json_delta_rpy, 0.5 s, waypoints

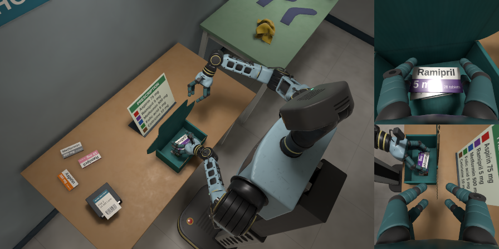R 494 -222 1055, 1 50 -87, 100 1 1, 34, tips 19 -25 131, 19 25 131, -19 25 131, -19 -26 132. L 432 -54 880, 81 -13 -57, -16 -99 0, 81, tips 19 52 134, 19 -45 135, -19 -59 132, -19 58 132. Base. Camera 164 454 2105, 22 -43 -88, -78 -62 11

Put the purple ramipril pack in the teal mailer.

{"right": {"thumb": {"thumb_x": 0.0, "thumb_y": 0.4, "thumb_z": 0.3}, "index": {"index_x": 0.0, "index_y": 0.5, "index_z": -0.3}, "middle": {"middle_x": 0.0, "middle_y": -0.1, "middle_z": 0.1}, "ring": {"ring_x": 0.0, "ring_y": 0.0, "ring_z": 0.1}}, "left": {"position": {"x": 0.0, "y": -0.1, "z": 0.1}, "grip": 1.00, "thumb": {"thumb_x": 0.0, "thumb_y": 14.6, "thumb_z": -2.1}, "index": {"index_x": 0.0, "index_y": -20.6, "index_z": -4.0}, "middle": {"middle_x": 0.0, "middle_y": -7.0, "middle_z": -1.1}, "ring": {"ring_x": 0.0, "ring_y": 9.1, "ring_z": -0.9}}}
